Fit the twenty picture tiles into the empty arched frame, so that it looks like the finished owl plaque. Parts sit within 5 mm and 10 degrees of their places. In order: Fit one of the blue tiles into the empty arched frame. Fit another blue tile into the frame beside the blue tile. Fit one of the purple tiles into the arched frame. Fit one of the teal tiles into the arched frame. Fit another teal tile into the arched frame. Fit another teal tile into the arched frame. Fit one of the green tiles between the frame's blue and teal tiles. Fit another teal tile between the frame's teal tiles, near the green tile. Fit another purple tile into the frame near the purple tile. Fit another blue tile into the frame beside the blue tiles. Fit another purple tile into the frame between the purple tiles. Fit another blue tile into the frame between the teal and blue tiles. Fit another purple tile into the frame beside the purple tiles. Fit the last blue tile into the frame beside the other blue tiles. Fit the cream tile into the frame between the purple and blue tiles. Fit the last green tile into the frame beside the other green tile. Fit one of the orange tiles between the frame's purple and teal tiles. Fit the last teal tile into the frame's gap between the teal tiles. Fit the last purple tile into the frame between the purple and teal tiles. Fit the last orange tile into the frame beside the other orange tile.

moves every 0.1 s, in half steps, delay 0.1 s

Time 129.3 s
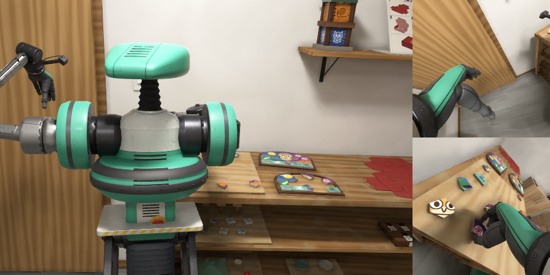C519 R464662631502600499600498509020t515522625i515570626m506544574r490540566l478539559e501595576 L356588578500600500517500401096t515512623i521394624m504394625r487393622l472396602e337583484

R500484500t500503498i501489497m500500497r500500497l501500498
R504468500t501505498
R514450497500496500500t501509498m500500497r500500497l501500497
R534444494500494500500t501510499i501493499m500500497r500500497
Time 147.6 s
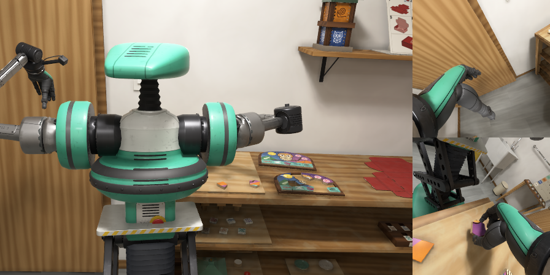C519 R499652581498600499418498443023t515519624i515571625m507544569r490540561l479540555e580585547 L356588578500600500517500401096t515512623i521394624m504394625r487393622l472396602e337582484

R629498513498548498500
R629500513498548498500m500500497r500501498l500500498
R629500513500548498500
R629500513500548498500e515514409
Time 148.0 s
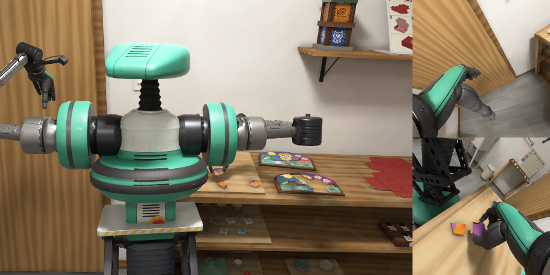C519 R524651584498600499404498473023t515519624i515571625m507544566r490541558l479540553e590588525 L356587578500600500517500401096t515512623i521394624m504394625r487393622l472396602e337582484

R629500513500548500500t501509499m500501498r500501499l500501499e508516421
R629500513500548500500e502518430
R629498513500548498500
R629500511500548498500r499501499l500501499
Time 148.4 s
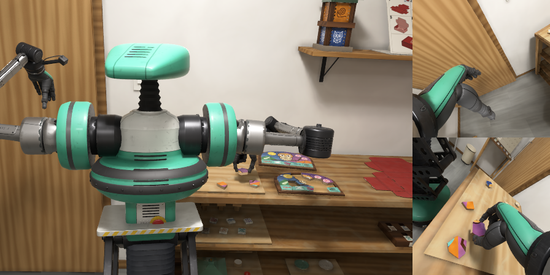C519 R551651586498600500400498507023t515520624i515571625m507545563r490542557l478541552e592591508 L356587578500600500517500401096t515512623i521394624m504394625r487393622l472396602e337583485

R627500511500546498500
R627498513500546498500
R629498515500548498500e501506486
R629500513502548498500e502506494
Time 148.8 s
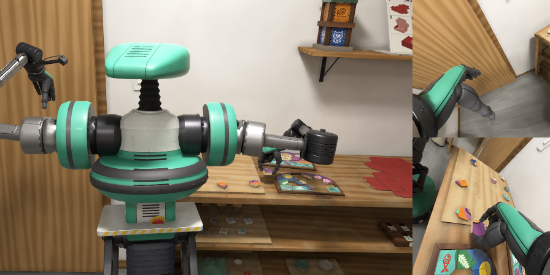C519 R577651589498600500408498540024t515520624i515571625m507545563r490542556l478542551e592591501 L356588578500600500517500401096t515512623i521394624m504394625r487393622l472396602e337583484

R629500513502548498500e500504502
R629500515502548498500e501498514
R625506513500548500500e501498526 Le500500502
R617514513500544500500
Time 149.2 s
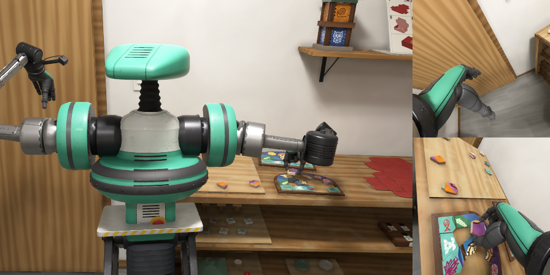C519 R603651592498600501427498569024t515520624i515571625m507545563r490542556l478542551e592592502 L356587578500600500517500401096t515512623i521394624m504394625r487393622l472396602e337583485

R603518512502538498500
R577520510502528496500
R550518507500518498500
R524514505500510498500
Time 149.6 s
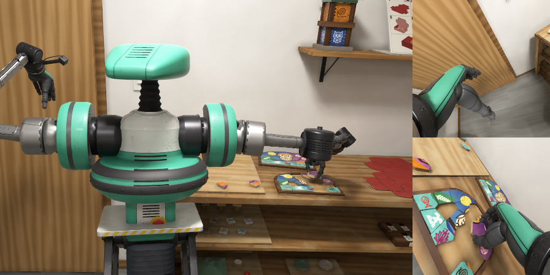C519 R625655594498600502449497586024t515520624i515571625m507545563r490542556l478542551e592592508 L356587578500600500517500401096t515512623i521394624m504394625r487393622l472396602e337583485

R508508504
R500504502
hold
hold
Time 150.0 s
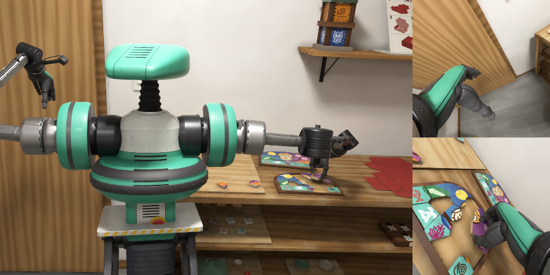C519 R628657594499600502453498588024t515520624i515571625m507545563r490542556l478542551e592591511 L356587578500600500517500401096t515512623i521394624m504394625r487393622l472396602e337583485

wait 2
R498506500500502498500
R496510500502504496500
R496512500
R500512500
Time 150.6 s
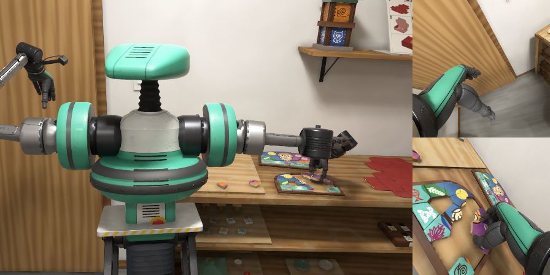C519 R627658595500600502454498589024t515520624i515571625m507545563r490542556l478542551e592592510 L356587578500600500517500401096t515512623i521394624m504394625r487393622l472396602e337583485

R500508500
hold
hold
hold
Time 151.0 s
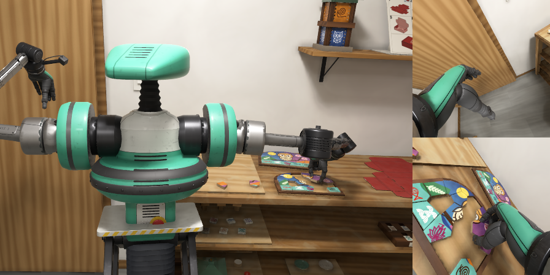C519 R627660595501600503454498589024t515520624i515571625m507545563r490542556l478542551e592592510 L356587578500600500517500401096t515512623i521394624m504394625r487393622l472396602e337583485

R500500502t500504499i500496499
R502500506500498498500t500499500i500499500
Ri500501500
R500500502500500500500t500499500i500502500
R500498500t500499500i500503500
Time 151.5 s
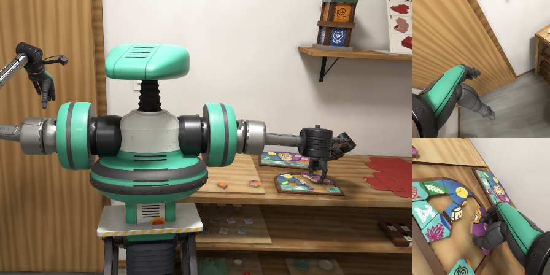C519 R628660595502600503453498588026t515517624i515572625m507545563r490542556l478542551e592592511 L356587578500600500517500401096t515512623i521394624m504394625r487393622l472396602e337583485

Rt500498500i500503500
R500496500t500497500i500505500m500500501r500500501l500500501
R500494500t500498500m500499505r500500503l500498504
R500490500m500499506r500499503l500499503
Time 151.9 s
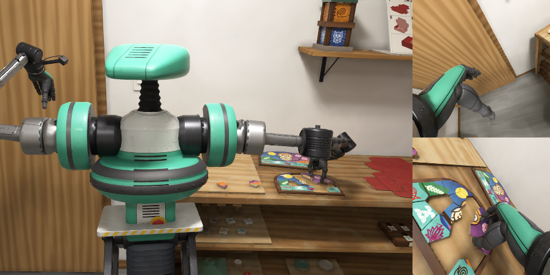C519 R628660595501600503454498589030t515515624i515577625m507545563r490542557l478542551e592592511 L356587578500600500517500401096t515512623i521394624m504394625r487393622l472396602e337583485

R500486500m500500506r500498507l501498505
R500486500m500500506l500500503
R500488498t500501500m500500505r500500504l500500503
R500492498r500500502l501500502
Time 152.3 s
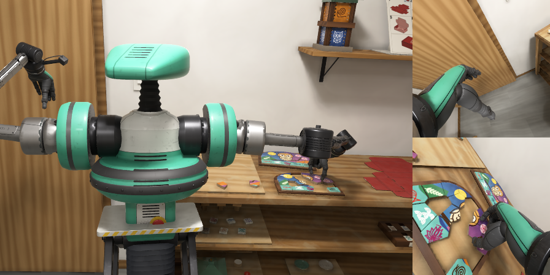C519 R628657595501600503454498589031t515515624i515578625m507544571r490540564l478540557e592591510 L356587578500600500517500401096t515512623i521394624m504394625r487393622l472396602e337583485

R500494500r500500502
Rm500500501
Rl500500501
Rl500499501
hold
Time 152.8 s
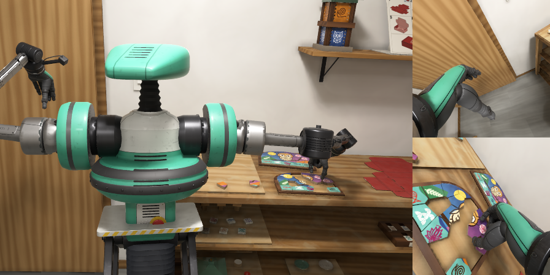C519 R628656595501600503454498589030t515516624i515578625m507544574r490540566l478539559e592591510 L356587578500600500517500401096t515512623i521394624m504394625r487393622l472396602e337583485

R498498500t500497500i500503500
R486492499500496500500t500491500i500508500
R468486498500490500500t500488500i500512500
R432480498498476500500
R396476496498462500500
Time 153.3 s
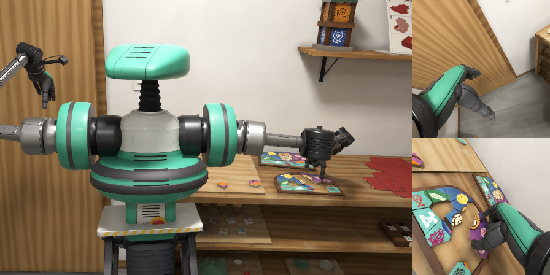C519 R623654595501600503449498586045t515506624i515588626m507544574r490540566l478539559e592591508 L356587578500600500517500401096t515512623i521394624m504394625r487393622l472396602e337583485

R372480495498454500500e498508470 Le500498500
R365490494498450500500
R363496494498450502500
R361500494498450502500
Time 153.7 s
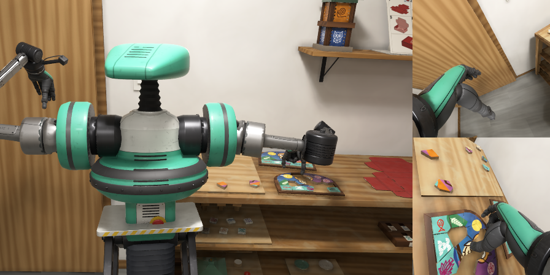C519 R598651594502600502424500565049t515503624i515590625m507544574r490540566l478539559e592592502 L356587578500600500517500401096t515512623i521394624m504394625r487393622l472396602e337583485

R362500496498450502500
R361500494498448502500
R361500494498448502500
R361500494498450502500
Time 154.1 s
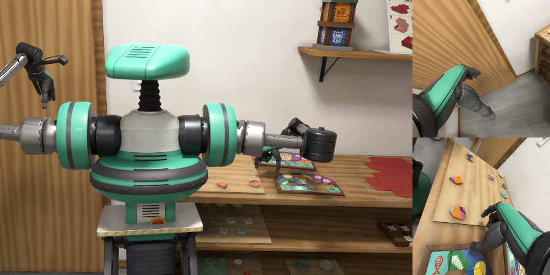C519 R570651592501600501406500535049t515503624i515590625m507544574r490540566l478539559e592591504 L356587578500600500517500401096t515512623i521394624m504394625r487393622l472396602e337583485

R362500496498450502500
R363500494498450502500
R363498494498450502500
R363498494498450502500
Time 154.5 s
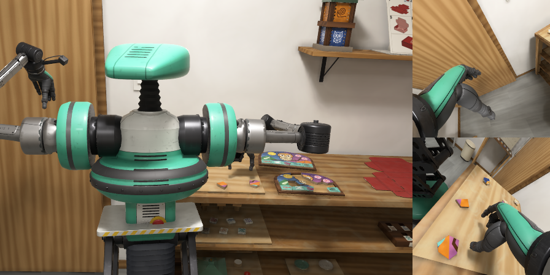C519 R542651591500600500400500500049t515503624i515590625m507544574r490540566l478539559e592589515 L356587578500600500517500401096t515512623i521394624m504394625r487393622l472396602e337583485

R363500494500450502500e474482600
R363500494500452502500e462478604
R366496496500452502500e446476613
R365502494498452502500e434484614
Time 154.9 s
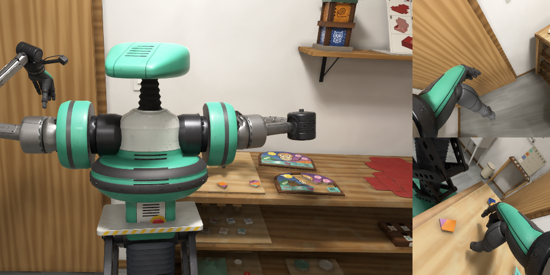C519 R514651590500600499406499465049t515503624i515590625m507544574r490540566l478539559e586585535 L356587578500600500517500401096t515512623i521394624m504394625r487393622l472396602e337582484

R366502496500450502500e420488611
R365508494500452504500e404496608
R373514493500454504500e399502594
R389520494500460502500e404510576
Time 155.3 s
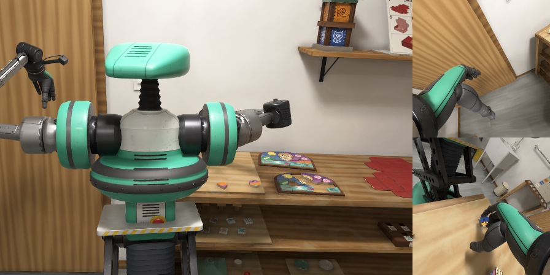C519 R486652588499600498424498435049t515503624i515590625m507544574r490540566l478539559e570583558 L356587578500600500517500401096t515512623i521394624m504394625r487393622l472396602e337582484

R420520497500470502500e423512552
R448518497500482502500e450510531
R476514499502492502500
R492508498
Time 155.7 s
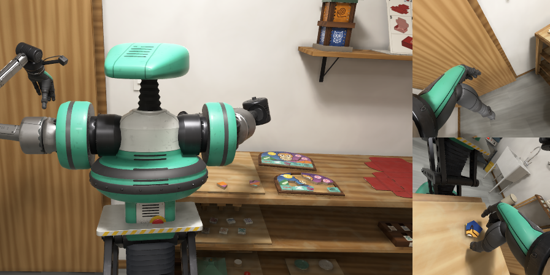C519 R471656588499600498438497422049t515503624i515590625m507544574r490540566l478539559e553585570 L356588578500600500517500401096t515512623i521394624m504394625r487393622l472396602e337583484

R500504500
hold
hold
hold
hold
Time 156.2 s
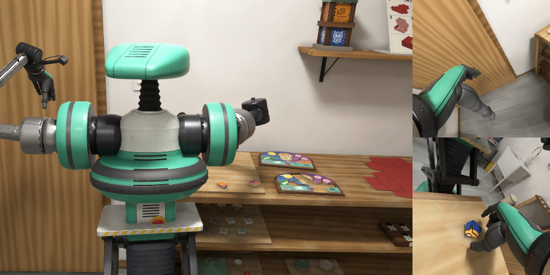C519 R470657588498600498438498422049t515503624i515590625m507544574r490540566l478539559e552585571 L356588578500600500517500401096t515512623i521394624m504394625r487393622l472396602e337583485

R502518500t500506500i500495500
R504534500t500512500i500489500
R504530500498502500500t500512500i500488500
R502514500t500511500i500488500
R500502500500500500500t500510500i500488500
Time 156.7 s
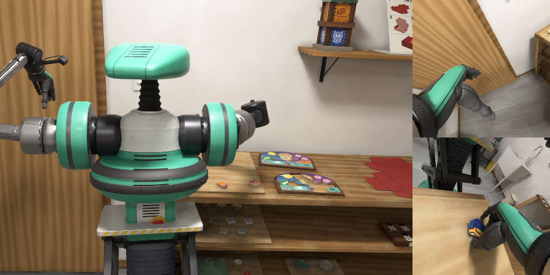C519 R471662588498600498438497422034t515513624i515581625m507544574r490540566l478539559e552588571 L356588578500600500517500401096t515512623i521394624m504394625r487393622l472396602e337583485

Rt500509500i500495500
Rt500501500i500499500
R500496500t501501499i501495499m500500499
R500484500t501504499i501489498m500500497r500500497l501501498
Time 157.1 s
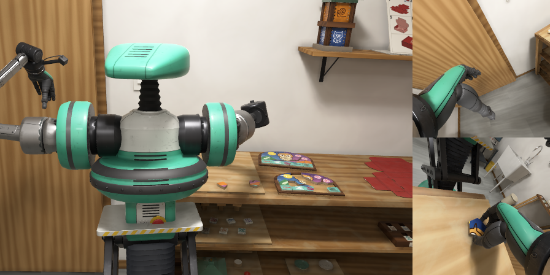C519 R471662588498600498438497422025t515519625i515575626m507544574r490540566l478539559e552588571 L356587578500600500517500401096t515512623i521394624m504394625r487393622l472396602e337583485

R502468500500502500500t501506499i501490498
R512452501500506500500t500509499i500491499m500500497r500500497l501501497e519474489
R530446504500514500500t500510499m500500497r500500497e537470478
R569458510500530500500m500500497l500500498e568480456
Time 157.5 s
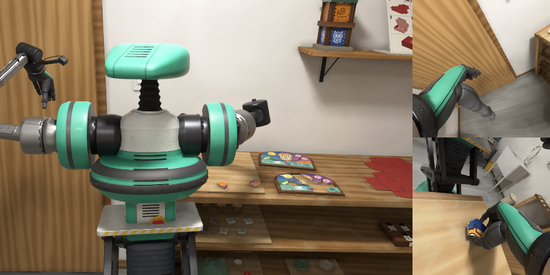C519 R472657588498600498436497423025t515518624i515571625m507544571r490540563l479540557e554586570 L356588578500600500517500401096t515512623i521394624m504394625r487393622l472396602e337583484

R603480514500544498500m500500497r500500497l500500498e594492431
R627494515498552498500e601500412
R633496516500556500500t501508499i502491498m500500497r500501497l500501498e596504398
R635500514500558500500
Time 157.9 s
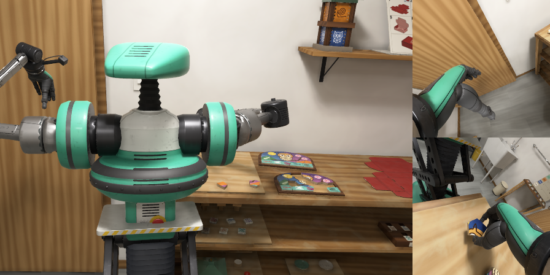C519 R490651591498600499418498443024t515519624i514572626m507544567r490540560l479540554e571583557 L356587578500600500517500401096t515512623i521394624m504394625r487393622l472396602e337582484

R633500516500558498500m500500497r500501497l500501498
R633500516500558498500
R633498516500558498500
R633498516500558498500m500501499r500501499l500501499
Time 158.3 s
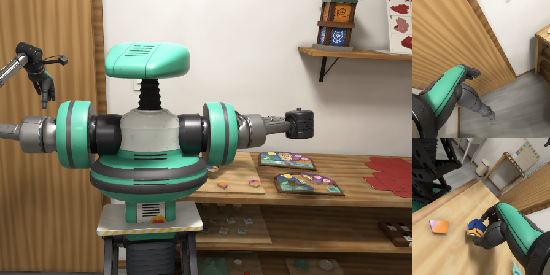C519 R518651594498600499402498481024t515518625i515571625m507544564r490541557l478541552e586586535 L356588578500600500517500401096t515512623i521394624m504394625r487393622l472396602e337582484

R633500516500556498500
R633500518500556498500e512516427
R633500516500558498500e508518435
R633500516500558500500e505516444
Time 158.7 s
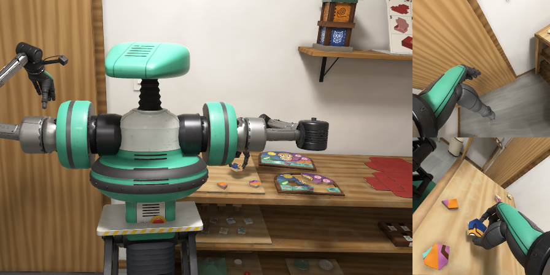C519 R545651598498600500402498522025t515518625i515571625m507545563r490542556l478542551e592588517 L356587578500600500517500401096t515512623i521394624m504394625r487393622l472396602e337582484

R633498516500558500500e504508456
R633500516500556498500e500506468
R633500516500556498500e499508476
R633502518502558498500e501504488
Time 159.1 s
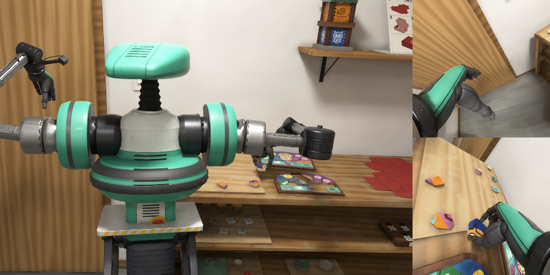C519 R572651601498600500420498560025t515518625i515571625m507545563r490542556l478542551e592591508 L356587578500600500517500401096t515512623i521394624m504394625r487393622l472396602e337583484

R629508519502558500500
R621516515500552498500
R607518514500546498500
R579520512502534498500
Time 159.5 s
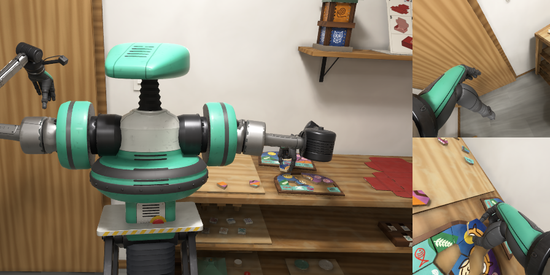C519 R599653605498600501449498586025t515518625i515571625m507545563r490542556l478542551e592591506 L356588578500600500517500401096t515512623i521394624m504394625r487393622l472396602e337582484

R550518507502522498500
R524514505500512498500
R506508504
R500504502
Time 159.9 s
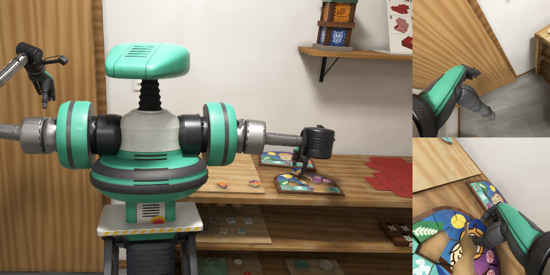C519 R611657606499600501466498594025t515518625i515571625m507545563r490542556l478542551e592591509 L356587578500600500517500401096t515512623i521394624m504394625r487393622l472396602e337582484

hold
hold
hold
hold
R500504500496498508500
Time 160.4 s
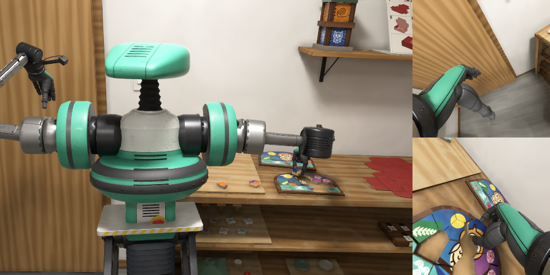C519 R611658607499600501466498594025t515518625i515571625m507545563r490542556l478542551e592591509 L356587578500600500517500401096t515512623i521394624m504394625r487393622l472396602e337582484

R500506502495498514500
R500508504
R500506502498500504500
R498510498
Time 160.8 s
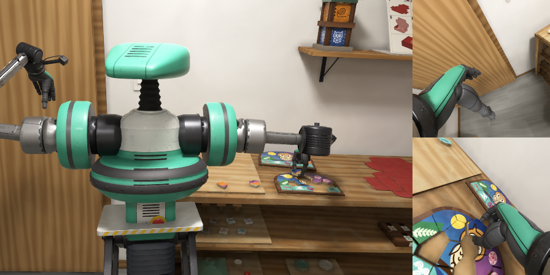C519 R611659607493600499466498594025t515518625i515571625m507545563r490542556l478542551e592590513 L356588578500600500517500401096t515512623i521394624m504394625r487393622l472396602e337582484

R498512498
R498510500
hold
hold
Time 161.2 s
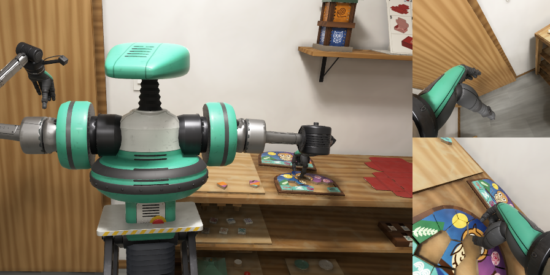C519 R611661607492600499466499594025t515518625i515571625m507545563r490542556l478542551e592590514 L356587578500600500517500401096t515512623i521394624m504394625r487393622l472396602e337582484

hold
Rt500507499i500494499r500501500
R500500500t500502500i500498500
Rt500499500i500501500r500499500
Rt500499500r500499500
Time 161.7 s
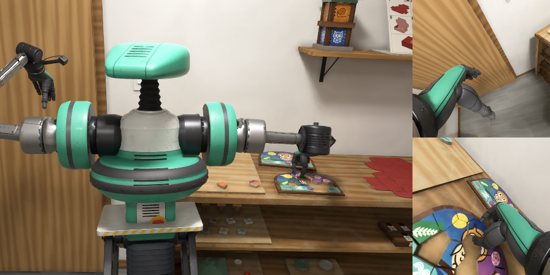C519 R611661607492600499466499594026t515518625i515572626m507545563r490543556l478542551e592590514 L356587578500600500517500401096t515512623i521394624m504394625r487393622l472396602e337582484

R500498500t500498500i500502500
R500494500t500497500i500502500
R500482500t500493500i500509500m500499505r500500503l501498502
R498470500t500489500i500513500m500498507r500499504l500499503
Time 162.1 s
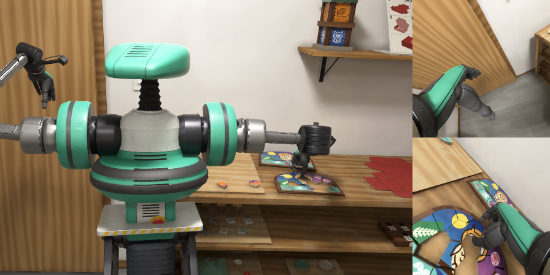C519 R611661607493600499465499594030t515515625i515575626m507545563r490542556l478542551e592590514 L356587578500600500517500401096t515512623i521394624m504394625r487393622l472396602e337582484

R486458503500502500500t500489500i500514500m500498508r500499508l500499504
R469454510500504500500m499500506r500499506l500499503
R433466522500508500500l501498504
R400482534500512498500m500501502r500500502
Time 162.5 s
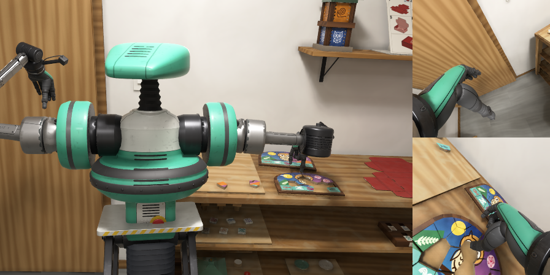C519 R607652608493600499468499595048t515504625i515590626m506543572r490540564l478540556e592590511 L356587578500600500517500401096t515512623i521394624m504394625r487393622l472396602e337582484

R378494541500516498500l501499503e498498498
R370496543500518498500m500500501e497500514
R368498544500518500500
R368498544500518500500
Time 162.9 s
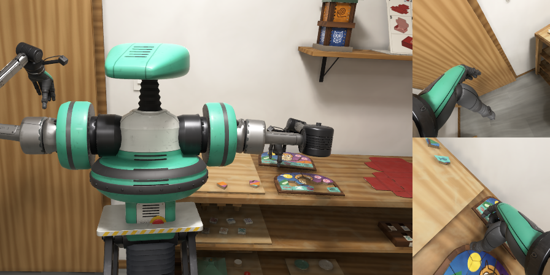C519 R582651616495600499478500598049t515503625i515590626m506544574r490540566l479539559e592589511 L356587578500600500517500401096t515512623i521394624m504394625r487393622l472396602e337583484

R368500542500518500500
R368498544502518498500
R368498544502518498500
R368498544500518498500
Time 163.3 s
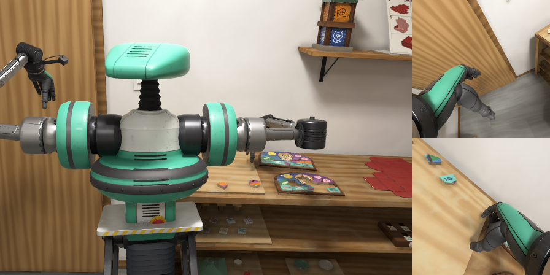C519 R555651625496600500491500600049t515503625i515590626m506544574r490540566l479539559e591588521 L356587578500600500517500401096t515512623i521394624m504394625r487393622l472396602e337582484

R368498544500518500500e462490600
R370498543500518500500e450488605
R370498543502518498500e440488604
R370500541500518498500e426494604
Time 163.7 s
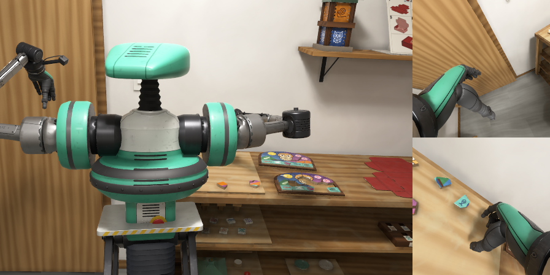C519 R528651634497600500503500600049t515503625i515590626m506544574r490540566l479539559e583586541 L356588578500600500517500401096t515512623i521394624m504394625r487393622l472396602e337582484

R368498544502518498500e414494601
R370500543502518498500e401498596
R368500544502518498500e391500586
R368498544502518500500e380502577
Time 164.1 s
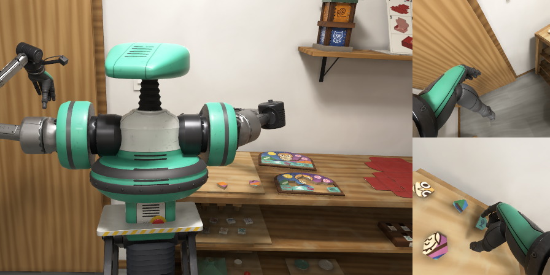C519 R502651643499600501516500599049t515503625i515590626m506544574r490540566l479539559e566585562 L356588578500600500517500401096t515512623i521394624m504394625r487393622l472396602e337582484

R368502542502516498500e371506565
R370508541502516498500e361512554
R380514539502516498500
R394518534502514500500
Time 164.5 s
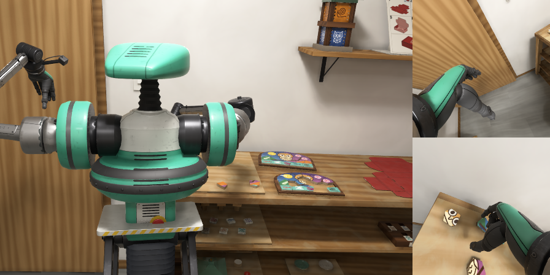C519 R475652652500600501528499596049t515503625i515590626m506544574r490540566l479539559e539586576 L356588578500600500517500401096t515512623i521394624m504394625r487393622l472396602e337582484

R421520524502510500500
R451518515502506500500
R478512509
R492508504
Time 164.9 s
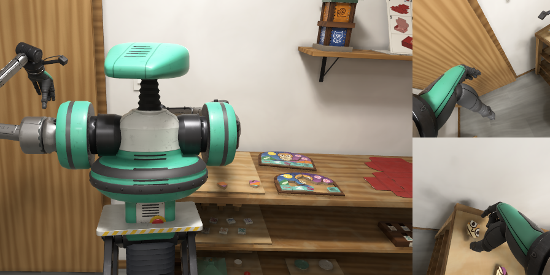C519 R460656656501600501534499594049t515503625i515590626m506544574r490540566l479539559e518591578 L356588578500600500517500401096t515512623i521394624m504394625r487393622l472396602e337582484

hold
R500502500
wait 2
R502500498
hold
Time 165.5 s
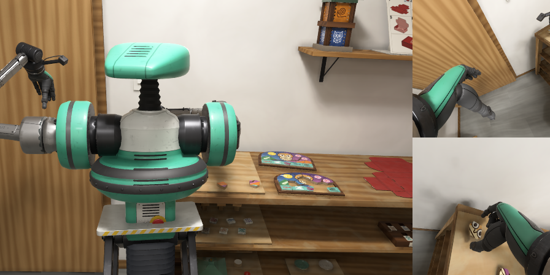C519 R460657656501600502534498594049t515503625i515590626m506544574r490540566l479539559e516592578 L356588578500600500517500401096t515512623i521394624m504394625r487393622l472396602e337582484

hold
hold
R502518500t500502500i500499500
R502534500498502498500t500507500i500493500
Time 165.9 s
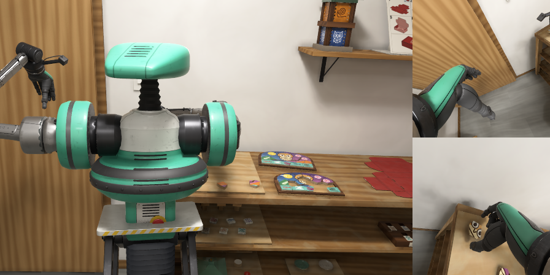C519 R460657656501600502534498594049t515503625i515590626m506544574r490540566l479539559e516592578 L356588578500600500517500401096t515512623i521394624m504394625r487393622l472396602e337582484

R502532498t500511500i500489500
R500512500t500510500i500489500
R502502500t500510500i500489500
Rt500509500i500488500
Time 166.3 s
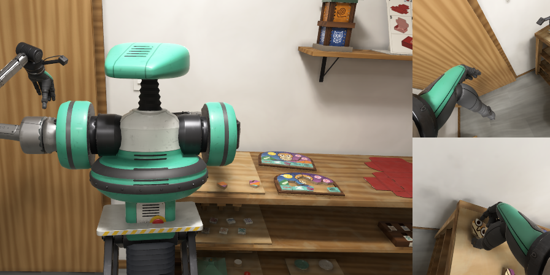C519 R460662656502600501535499594032t515514625i515578626m506544574r490540566l479539559e515594578 L356588578500600500517500401096t515512623i521394624m504394625r487393622l472396602e337582484

Rt500509500i500494500
R500496500t500501500
R500484500t501502499i501494499m500500499
R502468500t501506498i501489497m500500497r500500497l500501498e510478501
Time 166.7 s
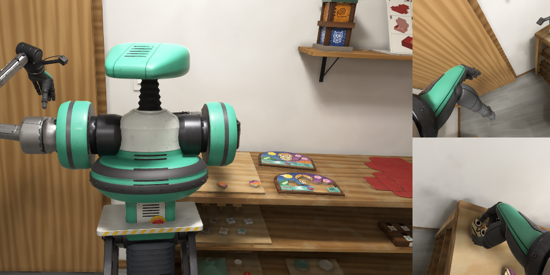C519 R460662656502600501535499594025t515518625i515573626m506544574r490540566l479539559e515594578 L356588578500600500517500401096t515512623i521394624m504394625r487393622l472396602e337582484

R514450495500498500500i501490498l501500497e526466505
R529444488500494500500t500510498i500490498m500500497l501500497
R563458474500488500500t500511499i500492499m500500497r500500497l501500498
R594478463500484500500m500500497l500500498
